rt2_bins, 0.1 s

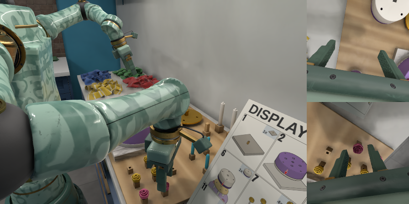R 397 -381 66, 0 0 -100, -63 -77 0, 41. L 447 190 192, 34 3 -94, 9 -100 0, 91. Base. Camera 256 -721 431, 29 87 -40, 95 -32 -1

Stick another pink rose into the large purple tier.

0 128 128 124 128 128 128 160 128 128 128 128 128 128 44 128 128 128
